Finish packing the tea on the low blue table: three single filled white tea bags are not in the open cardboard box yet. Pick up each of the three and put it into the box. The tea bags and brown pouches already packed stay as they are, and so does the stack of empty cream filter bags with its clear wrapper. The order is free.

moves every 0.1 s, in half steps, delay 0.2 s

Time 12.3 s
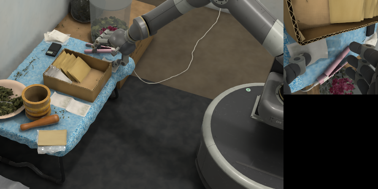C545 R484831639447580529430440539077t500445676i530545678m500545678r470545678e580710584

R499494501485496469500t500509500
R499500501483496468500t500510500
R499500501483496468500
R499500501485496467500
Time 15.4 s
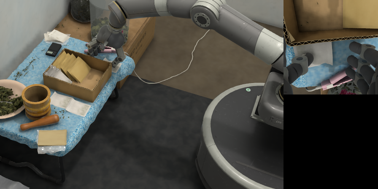C545 R482836639479597510413476542070t500452676i530545678m500545678r470545678e569730582

hold
hold
R493514505
R486510506
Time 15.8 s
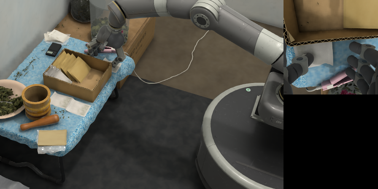C545 R482837639480597510412477543069t500453676i530545678m500545678r470545678e568731582

R481510509
R481510509t500501500
R483510509
R485508508
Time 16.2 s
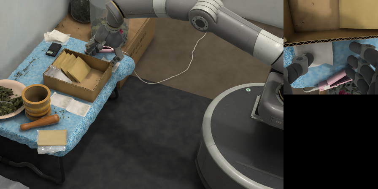C545 R479837640480597510412477543069t500452676i530545678m500545678r470545678e568734582

R490500507
R496490504
R503478500498498496500
R510472495495498487500
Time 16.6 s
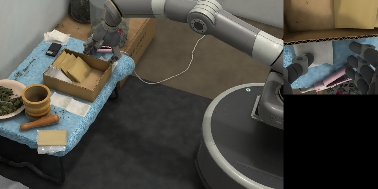C545 R478836641479597510412477543069t500453676i530545678m500545678r470545678e567737583

R517482494489498479500
R520490494488498475500
R517498496491498478500
R510498498492500485500
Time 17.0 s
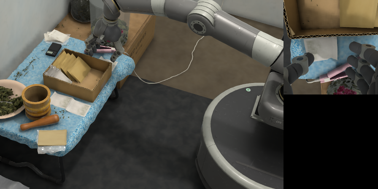C545 R481831640490599505410489542069t500453676i530545678m500545678r470545678e567739584

R503502500495500490500
hold
hold
hold
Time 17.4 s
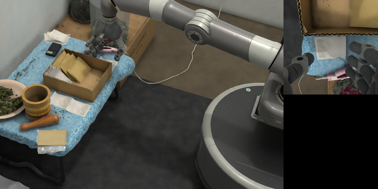C545 R484830638499600501409499542069t500453676i530545678m500545678r470545678e567752587

R490522505t500502500i500497500m500497500r500497500
R489540503500498500500t500506500
R487548502500496500500t500502500
R487542502t500507500i500496500m500496500r500496500
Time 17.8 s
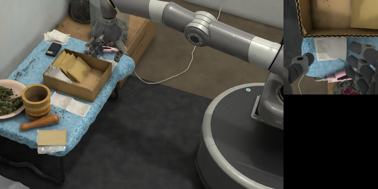C545 R484832638499600501409499542067t500454676i530544678m500544678r470544678e567754587

R490534505t500499500i500499500m500499500r500499500
R489522506t500499500
R489512506i500501500m500501500r500501500
hold
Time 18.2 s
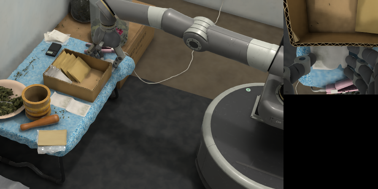C545 R484839638499600501408499540060t500458676i530541678m500541678r470541678e567760587

Rt500498500
Rt500497501
Rt500503501i500496500m500496500r500496500
Rt500511501i500488500m500488500r500488500
R489512506t500512500
Rt500512500i500488500m500488500r500488500
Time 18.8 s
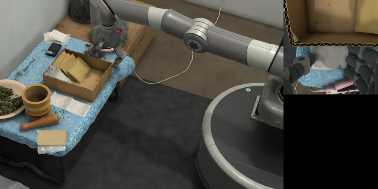C545 R484839638499600501408499540061t500457676i530541678m500541678r470541678e567762588

Rt500513500i500488500m500488500r500488500
Rt500513500i500488500m500488500r500488500
Rt500513500i500488500m500487500r500488500
Rt500514499i500495500m500489500r500494500
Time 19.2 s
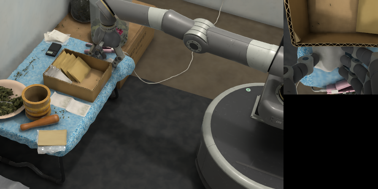C545 R484839637500600500408500540040t500465676i530527678m500528678r470527678e567762588

R483514509t500514499i500495500m500494500r500495500
Rt500507498i500497499m500497499r500497499
Rt500516494i500490497m500491497r500490497
Rt500525488i500484494m500485494r500484494
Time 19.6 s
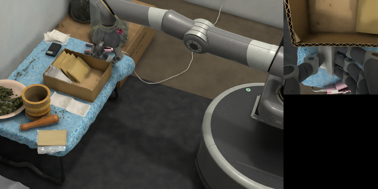C545 R484839637500600500408499540016t500477676i530517678m500516679r470517678e568763588

Rt500525488i500485495m500484494r500485495
Rt500518491
Rt500515493i500494498m500489496r500494498
Rt500512495i500497500m500490497r500498500
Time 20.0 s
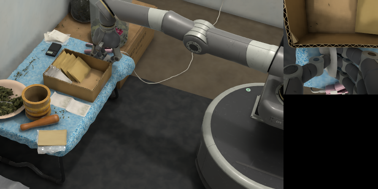C545 R484840637499600501408499540000t500489672i530506675m500511676r470507675e568764588

Rt500511495
R492506506t500518491i500494498m500486495r500495498
R492504506t500520490i500493497m500485495
R492496506r500494498
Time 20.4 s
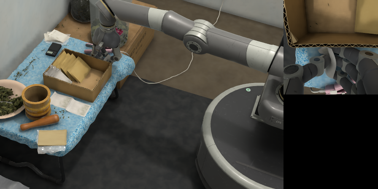C545 R483840638499600501408499540000t500489673i530503675m500511677r470502674e568763588

R492486506t500519490i500495498m500483494
R490468505t500519490m500481493r500497499
R490454505i500497499r500497499
R490434505i500497499
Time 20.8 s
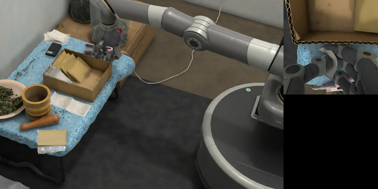C545 R484837638499600501408499540000t500492672i530498673m500514678r470497673e567759588

R493424505t500518490m500479492
R493430505r500498499
R492446506i500498499
R492470506t500519489
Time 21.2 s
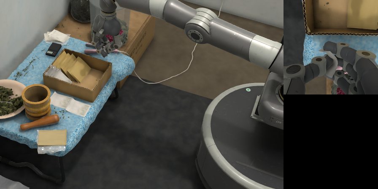C545 R483822638499600501408498540000t500493672i530496672m500514679r470496672e567750587

Rt500519490
hold
Rm500478492
R490502505500502500500t500519489i500498500r500498500
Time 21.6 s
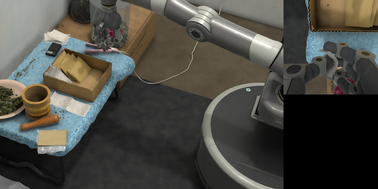C545 R484816638499600501408499540000t500493672i530495672m500514679r470495672e567748587

R486504495499516499500
R481504480499534499500
R473508467499552499500t500519489i500497499m500476491r500498499
R469504457499566501500
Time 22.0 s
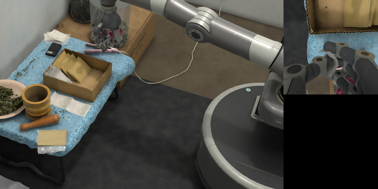C545 R483816636499600500412499548000t500494672i530495673m500515679r470494672e567749587

R468512455499572501500
R468506455500574500500t500520489
R468506455500574500500
R470508453499572501500
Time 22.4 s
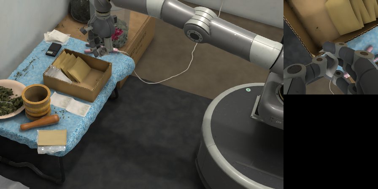C545 R478817626499600500446499584000t500494672i530493672m500515680r470493672e565745581

R470506453499572501500m500475490r500498500
R470516453500572500500i500498499
R471538457500568500500m500474490
R473562464499560501500
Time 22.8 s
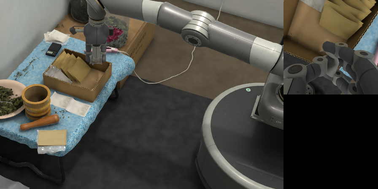C545 R473818614498600500499500600000t500495672i530493672m500516680r470493672e562744574

R481574477499538501500t500519489
R487570491500516500500
R490554499500506500500
R492540503m500473489r500498499
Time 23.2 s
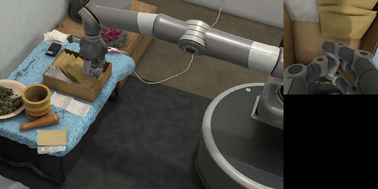C545 R470831607498600501535500594000t500496672i530492672m500516681r470492672e560749569

R492520503
hold
hold
hold
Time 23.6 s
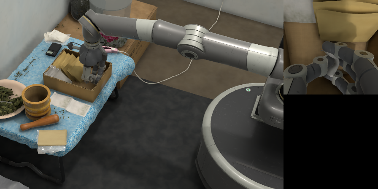C545 R470837607498600501537500593000t500496672i530492672m500516681r470492672e559755569

R492504503
Rt500516491i500501501m500476491r500502501
R493502505t500499498i500516505m500491495r500517505
R493498505t500478503i500529506m500510497r500533506
R492498503t500471503i500535505m500515497r500539505
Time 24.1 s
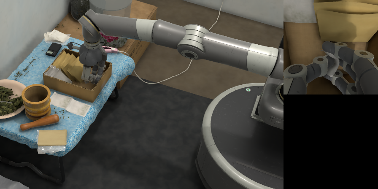C545 R469837607498600501537500593000t500496672i530492672m500516681r470492672e559755569

R492490503t500467504i500525502m500521498r500530502
R493476502t500481502i500518501m500513500r500516501
R493456502500502500500
R491436498499506499500t500498500
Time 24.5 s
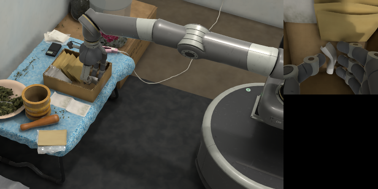C545 R469836607498600501537500593032t500473675i530524678m500528678r470527678e559754569

R489432485499522499500
R484450464499548499500
R479472446500568497500
R478492439500576497500
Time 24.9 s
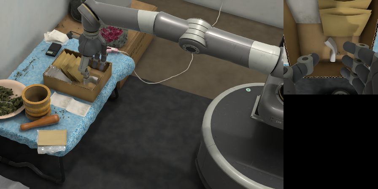C545 R469822605498600500544501590046t500464676i530533678m500534678r470533678e559746568

R478500439499576499500
R478504441499576499500
R476504440500578500500
R476504440500578500500
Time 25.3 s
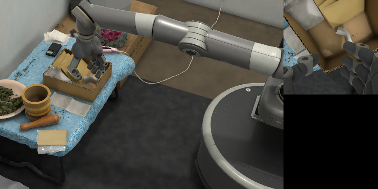C545 R466818592499600501584500554046t500464676i530533678m500534678r470533678e558745560

R476502443497574500500
R478506450497566500500
R480506457500556500500
R483508468500542500500
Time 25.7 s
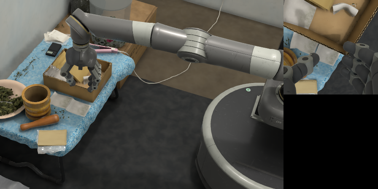C545 R462818578499600500600501498046t500464676i530533678m500534678r470533678e556747553

R487510482499526499500
R490508493
hold
hold
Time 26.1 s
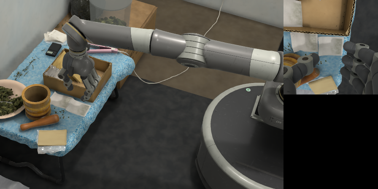C545 R461819571499600500594501465046t500464676i530533678m500534678r470533678e556750551

R490504502500500500500
hold
R490502502
R490512502t500494500i500506500m500506500r500506500
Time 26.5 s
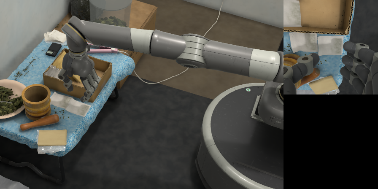C545 R461820570499600500593501465046t500464676i530533678m500534678r470533678e556750551

R486532501
R484554499500502500500
R486570501
R486572501
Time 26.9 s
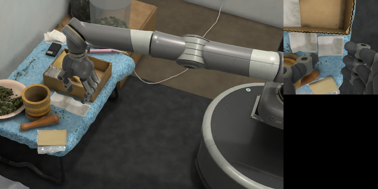C545 R460822570499600500594501465053t500461676i530537678m500537678r470537678e556752552

R487564502i500501500r500501500
R487548502
R487532502e499490486
R486520503
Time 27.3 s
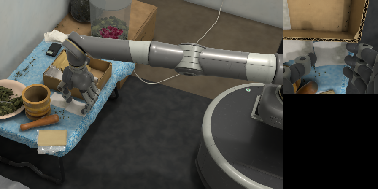C545 R460836570499600500593501464057t500459676i530539678m500539678r470539678e556762554

Re498484490
R487512502500500500500e499472483
hold
hold
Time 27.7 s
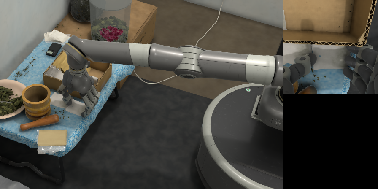C545 R460839570499600500593501464057t500459676i530539678m500539678r470539678e556765554

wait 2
Rm500501501
Rt500507500i500493500m500493500r500493500
R487512502t500512500i500489500m500489500r500488500
R487512502i500488500m500488500
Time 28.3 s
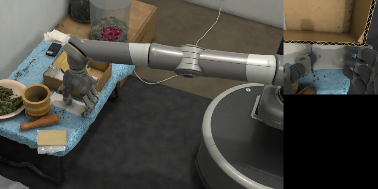C545 R460839570499600500593501464057t500459676i530539678m500539678r470539678e556763553

Rt500512500i500488500m500488500r500488500
Rt500512500i500489500m500488500r500488500
Rt500512500i500489500m500488500r500488500
Rt500512500i500488500m500488500r500488500
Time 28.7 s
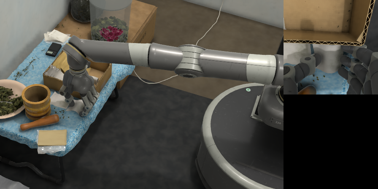C545 R460839570499600500593501464034t500471676i530527678m500528678r470527678e556763553

Rt500505498i500498499m500498499r500498499
Rt500516493i500492497m500492497r500492497
Rt500526488i500487495m500487495r500487495
Rt500528487i500485495m500485495r500485495
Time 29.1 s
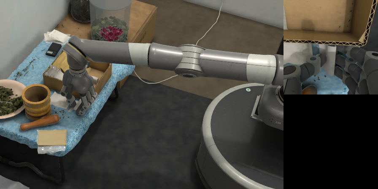C545 R460839570498600500593502464015t500480676i530518677m500518678r470517678e556762553

R490506502t500519491
hold
Rt500515493i500495498m500489497
Rt500517492i500494498m500488497r500494498
